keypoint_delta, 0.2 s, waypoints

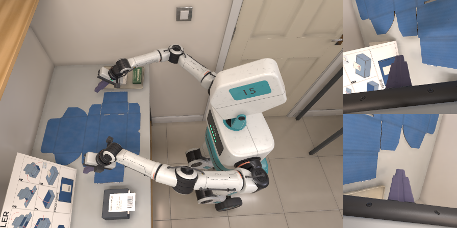R -411 1081 814, -69 72 -4, -72 -69 -5, 0. L -384 1079 342, -63 77 -4, 77 63 4, 0. Base. Camera 2005, 1 86 52, 100 -1 0

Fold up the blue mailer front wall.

R500501500503503500497496500 L500501500 B500500500
